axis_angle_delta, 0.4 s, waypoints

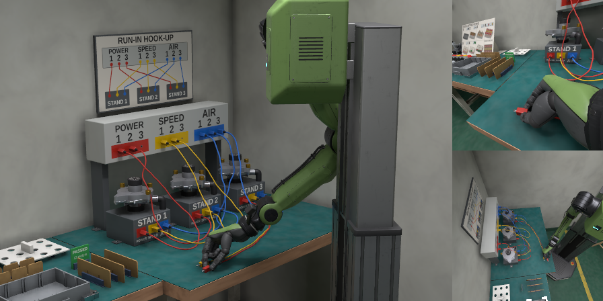R 270 -159 14, 41 48 -77, 76 -65 0, 1, tips 15 35 124, 16 57 126, 6 44 71, -10 40 62. Base. Camera 329 1687 733, -6 -98 -21, -100 6 -1

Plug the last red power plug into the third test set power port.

position: -0.2 -0.3 1.6; rotation: 0.28 -0.96 0.02 0.8; gripper: 0.0; thumb: 0.1 1.1 -0.3; index: 0.2 -1.3 -0.5; middle: 0.0 0.0 -0.4; ring: 0.0 0.1 -0.4
base: 0.0 0.0 0.0
